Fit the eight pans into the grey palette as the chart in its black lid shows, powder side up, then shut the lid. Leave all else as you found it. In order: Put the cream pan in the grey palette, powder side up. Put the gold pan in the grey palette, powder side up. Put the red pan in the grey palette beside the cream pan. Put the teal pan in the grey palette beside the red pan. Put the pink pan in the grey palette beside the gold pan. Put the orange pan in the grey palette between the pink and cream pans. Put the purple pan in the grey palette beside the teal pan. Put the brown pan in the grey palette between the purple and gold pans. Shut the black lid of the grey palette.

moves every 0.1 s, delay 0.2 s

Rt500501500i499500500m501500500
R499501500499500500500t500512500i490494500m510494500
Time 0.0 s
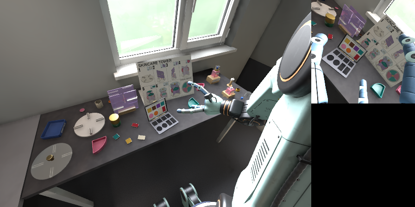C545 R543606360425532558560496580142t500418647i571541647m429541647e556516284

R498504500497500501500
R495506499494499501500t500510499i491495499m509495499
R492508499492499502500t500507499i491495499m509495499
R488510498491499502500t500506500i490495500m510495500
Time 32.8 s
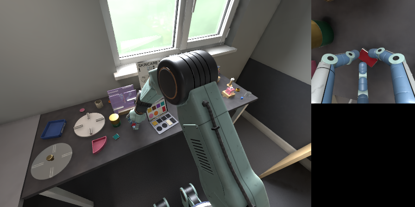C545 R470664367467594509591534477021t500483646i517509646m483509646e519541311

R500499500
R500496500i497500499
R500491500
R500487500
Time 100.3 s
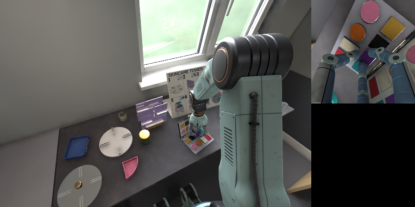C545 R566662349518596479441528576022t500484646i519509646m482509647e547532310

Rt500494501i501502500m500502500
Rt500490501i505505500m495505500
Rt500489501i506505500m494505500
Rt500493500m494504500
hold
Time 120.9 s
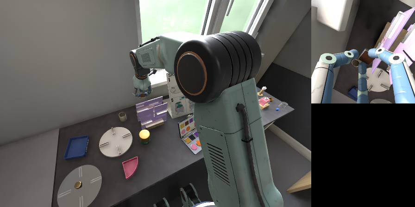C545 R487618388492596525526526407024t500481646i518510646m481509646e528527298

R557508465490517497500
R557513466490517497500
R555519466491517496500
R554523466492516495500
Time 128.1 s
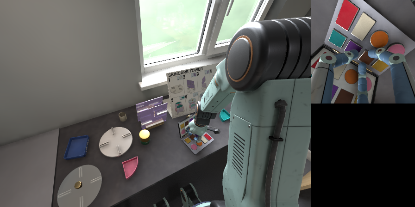C545 R559663346505599510421511439024t500481646i518510646m481509646e547523299

hold
hold
hold
hold
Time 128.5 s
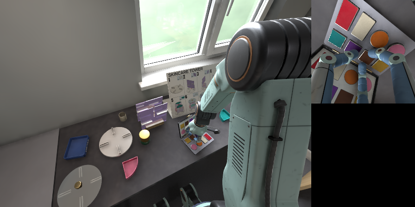C545 R559663346505599510421511439024t500481646i518510646m481509646e547524299

hold
R501500501
Rt500498500i498500499m502501499
Rt500494501i503502500m498503500
Rt500491501i506504500m495505500
Ri507504501m494504501
Rt500496500m496503500
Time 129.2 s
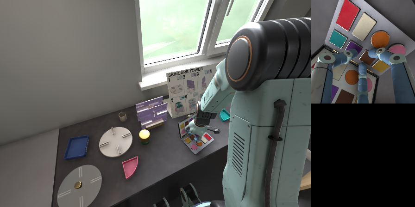C545 R559663346505599510421511439029t500477646i519511646m480511646e547524299

hold
Ri501501500
hold
Ri501501500
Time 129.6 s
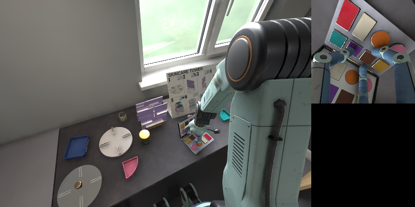C545 R559663346505599510421511439041t500471647i524514647m475514646e547524299

hold
R500498500
R500496500
R501493500
R501491499
R504487496498505500500
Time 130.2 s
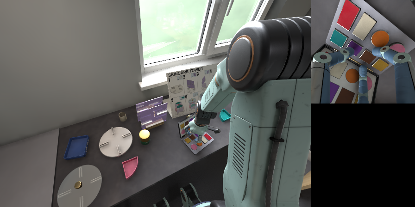C545 R559662346505599510421511439041t500471646i525514647m475515646e547523298

R508485492497512500500
R509484492497520501500
R508485494498525502500
R506486498499530503500
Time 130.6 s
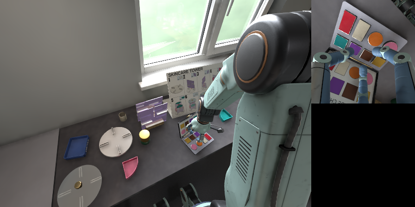C545 R562656344506600507414509449041t500471646i525515647m475515646e548521294

R503488501500532503500
R501490503500533503500
R500491504501532504500
R500491504501532504500
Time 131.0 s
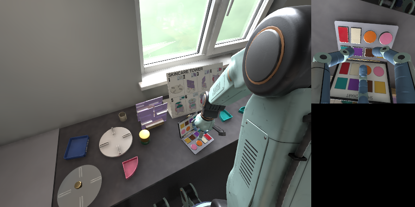C545 R564650343505600504400505492041t500471646i525515647m475515646e548518289

R499490505501533504500
R499490505500533505500
R499491505500532505500
R498491506500532504500
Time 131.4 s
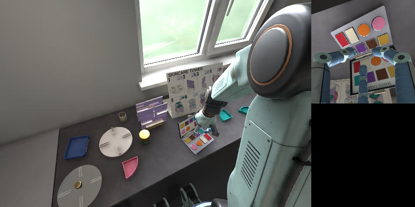C545 R563646345501600504408499540041t500471646i525515647m475515646e549517287

R498491506500533505500
R498491506500533505500
R498491506499532505500
R498491506499532505500
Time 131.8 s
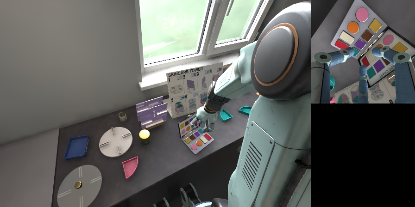C545 R563642348496600504438494578041t500471646i525515647m475515646e549517286

R498491506499532506500
R497491506499532506500
R497491507498532506500
R497492507497533506500
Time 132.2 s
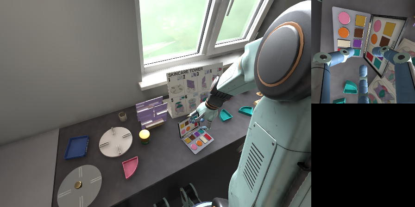C545 R561638350491599506482492598041t500471646i525515647m475515646e549516285

R498493507497532506500
R497493507497532507500
R496493507497532507500
R496494507497532507500
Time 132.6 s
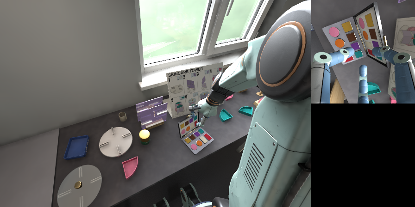C545 R560635353486599508531497595041t500471646i525515647m475515646e550516284

R495495508497532508500
R495495509496531508500
R495496509495531508500
R495498508495531509500
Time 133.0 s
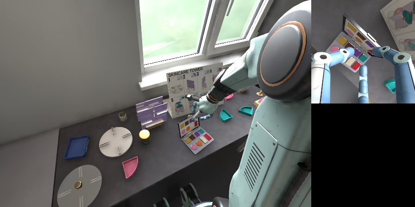C545 R558632357480597511571507570041t500471646i525515647m475515646e550516285

R494499507494531509500
R494499507494531509500
R493500508493530509500
R493502507492530510500
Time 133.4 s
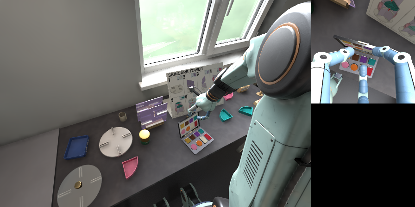C545 R555631360474595514593522529041t500471646i525515647m475515646e550517286

R493503507492530510500
R494503506492528510500
R494503504492524509500
R496504503494518506500
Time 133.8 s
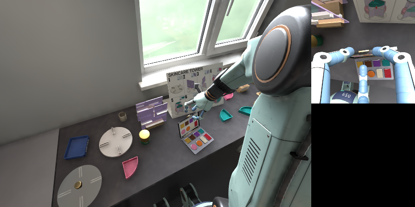C545 R552632364467593516592535483041t500471646i525515647m475515646e551518289

R497503502496512504500
R498501501498506503500
R499500500499502501500
hold
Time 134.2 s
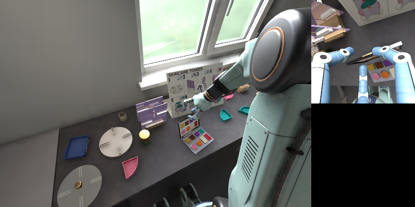C545 R550633365463591517581540458041t500471646i525515647m475515646e552519291

hold
hold
Rt500510501i497499502m502498502
Rt500527501i496500506m504497505
Rt500545493i490498507m507495508
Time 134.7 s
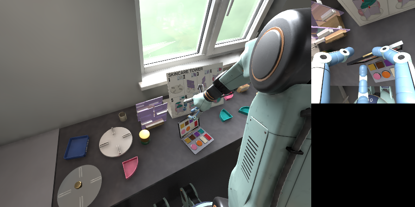C545 R550633365463591517581540458041t500472647i525515647m475515646e552519291

Rt500548484i488497506m509494506
Rt500532485i491497503m507495503
Rt500515491i494498500
Rt500506496m503498500
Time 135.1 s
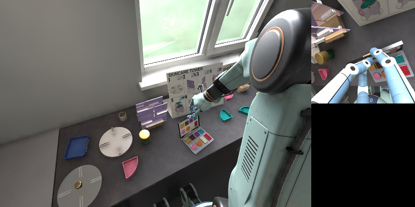C545 R550633365463591517581540458028t500522638i517514656m481510655e552519291

Rt500499501i497498497m504498496
Rt500490506i497496486m505498485
Rt500476512i500496468m501500466
Rt500476511i507500460m495504462
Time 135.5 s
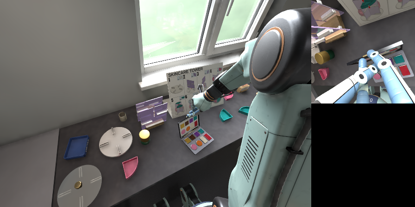C545 R550633365463591517581540458023t500529634i511511653m488506653e552519291

Rt500483507i509503469m492505471
Rt500487507i503504481
Rt500491504i503503497m497503497
Rt500495502i501501498m499501497
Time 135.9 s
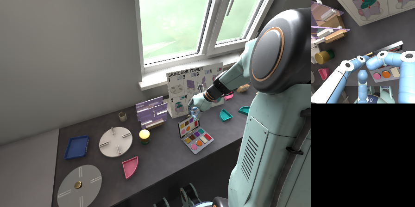C545 R550633365463591517581540458010t500506644i515508612m485508612e552519291

R500499501
R496495507502501502500t500499500
R492495513503503504500
R493510511
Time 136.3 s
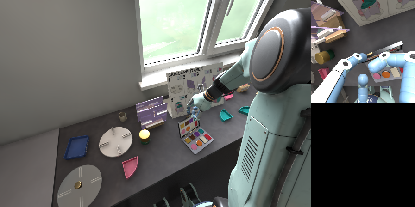C545 R550632365463591517581541458009t500501647i516509609m484509608e552519291

R496526505500500500500
R500530499498498498500
R503523494498498497500
R505512493
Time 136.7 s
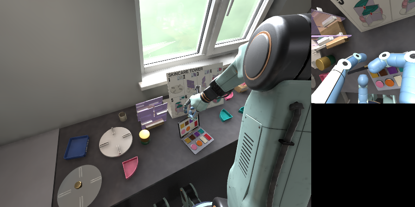C545 R547639369461590519579543457009t500500647i516509608m484509608e552521295

R505503493
R506498492501500500500
R507496490501500501500
R509494488501500502500
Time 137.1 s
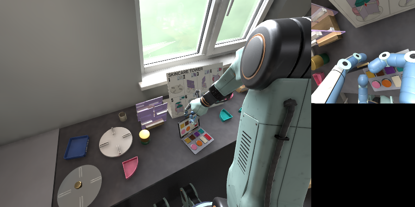C545 R549643366463591517581541458009t500500647i516509608m484509608e553523298

R510493485501500503500
R512494483502500503500
R513496481502500504500
R514498479501499504500
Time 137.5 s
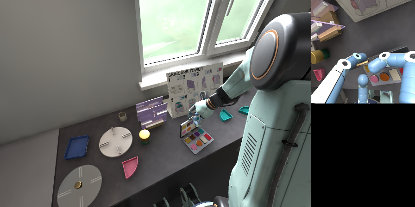C545 R553640360460589519579545458009t500500647i516509608m484509608e554521294

R515501479501500504500
R515503479502500504500
R515506479502500504500
R514509479502500504500
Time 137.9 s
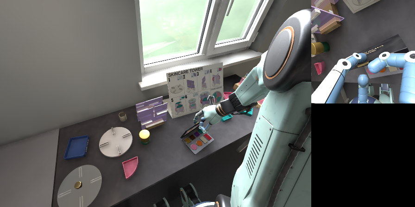C545 R559640351454586522576551460009t500500647i516509608m484509608e557519291

R514511481502500504500
R513513482502500504500
R512515482502500504500
R511517484502500504500
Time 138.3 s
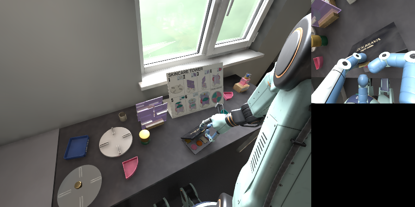C545 R565643343449582525573557462009t500500647i516509608m484509608e561520291

R510519486501499504500
R508520488501499504500
R507519490502500503500
R505517493502500503500
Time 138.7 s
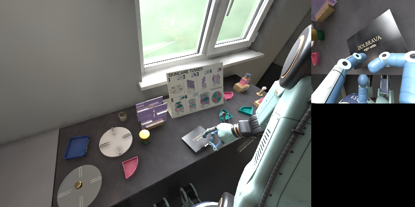C545 R570651336444578527569563464009t500500647i516509608m484509608e570524296

R503515495501500503500
R503513496
R502510497501500501500
R501507498501500501500
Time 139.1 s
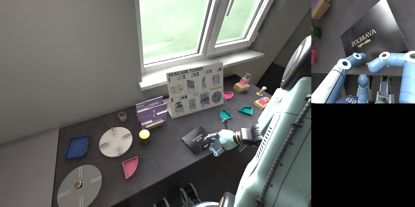C545 R571658333440574529566567465009t500500647i516509608m484509608e578529302

R501505499
R500506500
R500508500
R500509500
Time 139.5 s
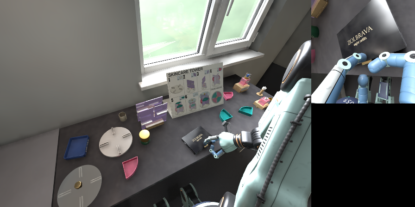C545 R572661333439573530565568466009t500500647i516509608m484509608e582532304

R499511500
R499511501
R498512502
R497512502
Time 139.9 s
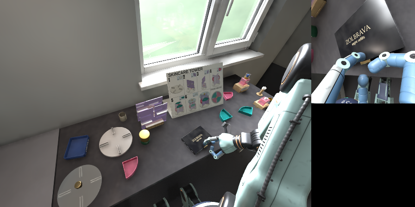C545 R572663333439573531565568466011t500497648i516509608m484509608e584534306

hold
hold
R495500503
R495490503t500506498
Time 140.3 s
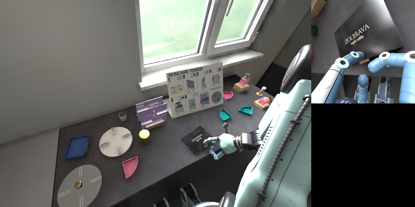C545 R573663333438572531564569467012t500495648i516509608m484509608e585535306

R497482502t500507497
R501478498t500502499
R505481492500500501500t500499500
R510483485500499502500
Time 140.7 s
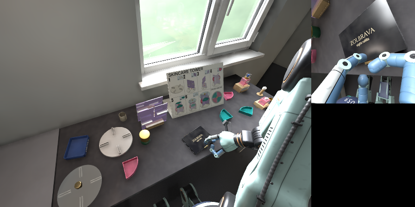C545 R572658333439573530565568466010t500502646i516509608m484509608e581531303

R517481476
R521478468501499501500
R522477465
R521478467500500500500
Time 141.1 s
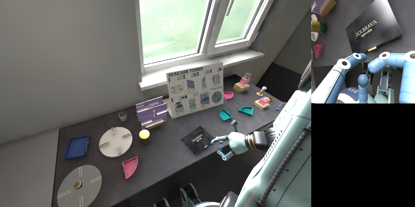C545 R577649325438572530564569467009t500500646i516509608m484509608e580526295

R517482474
R511488482499500499500
R506494491
R502498497500500500500
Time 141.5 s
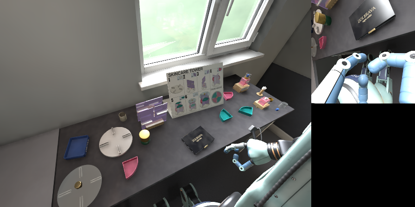C545 R585640312438572531564569467009t500500646i516509608m484509608e580521285

R500500500
hold
Rt500500501m499500501
Rt500488505i503502511m497502512
Rt500466509i517510531m482510531
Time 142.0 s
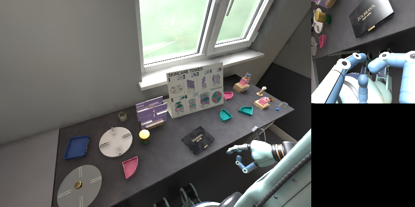C545 R586640311438572531564569467009t500500646i516509608m484509608e580520283

Rt500437504i540523537m460523537
Rt500440497i548528524m452528524
Rt500455491i534520508m467520508
hold
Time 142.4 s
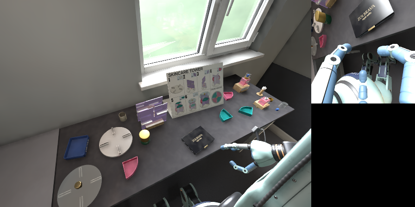C545 R586640311438572531564569467083t500451655i543525645m456525645e580520283

Rt500490496i507504498m493504498
Rt500495499i504502499
hold
Rt500499500
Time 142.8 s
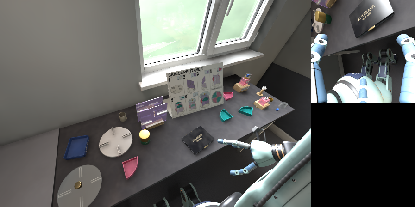C545 R586640311438572531564569467142t500419647i569540647m431540647e580520283

Rt500501500
hold
Rt500501500
hold
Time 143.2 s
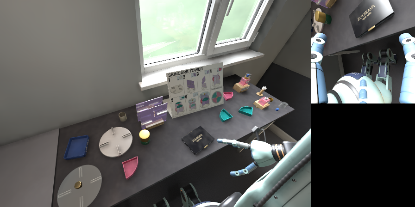C545 R586640311438572531564569467142t500417647i571541647m430541646e580520283

hold
hold
hold
hold
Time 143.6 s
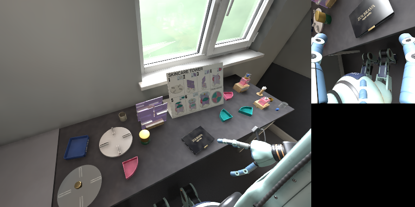C545 R586640311438572531564569467142t500418647i571541647m430541646e580520283

done
